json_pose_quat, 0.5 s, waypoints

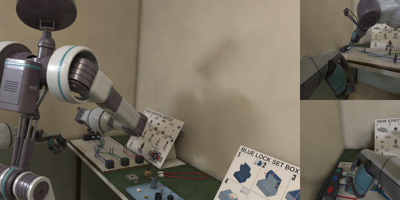R 730 181 874, 42 40 -82, 76 -64 8, 9, tips 24 37 134, 26 79 135, 9 54 93. L 466 249 810, 27 -50 -82, -96 -10 -26, 10, tips 24 -37 134, 26 -79 136, 9 -54 93. Base. Camera -975 -980 1481, 90 41 -17, 42 -91 6
{"right": {"position": [0.730, 0.181, 0.874], "rotation": [0.095, -0.858, -0.413, -0.289], "gripper": 0.009, "thumb": [0.024, 0.037, 0.134], "index": [0.026, 0.079, 0.135], "middle": [0.009, 0.054, 0.093]}, "left": {"position": [0.466, 0.249, 0.810], "rotation": [0.089, 0.684, -0.665, 0.285], "gripper": 0.010, "thumb": [0.024, -0.037, 0.134], "index": [0.026, -0.079, 0.136], "middle": [0.009, -0.054, 0.093]}, "base": [0.000, 0.000, 0.000]}

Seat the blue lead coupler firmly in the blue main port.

{"right": {"position": [0.739, 0.201, 0.852], "rotation": [0.086, -0.860, -0.413, -0.289], "thumb": [0.024, 0.038, 0.133], "middle": [0.008, 0.054, 0.093]}, "left": {"position": [0.467, 0.248, 0.811], "thumb": [0.023, -0.037, 0.133], "index": [0.026, -0.079, 0.135]}, "base": [0.000, 0.000, -0.001]}
